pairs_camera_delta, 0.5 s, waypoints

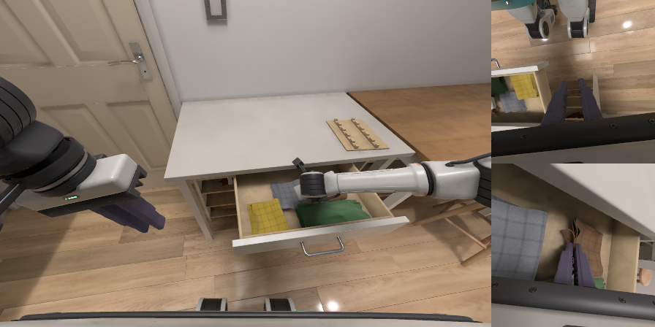R 289 95 649, 45 15 88, 82 -46 -34, 4. L -191 121 331, 18 64 75, -97 22 4, 22. Base. Head 0 48. Camera 1259, 0 -67 -74

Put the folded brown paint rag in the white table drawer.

R: position x=+0 y=+0 z=+0 rotation rx=-0.2 ry=-0.2 rz=+0.6 grip=+18 | L: position x=+0 y=+0 z=+0
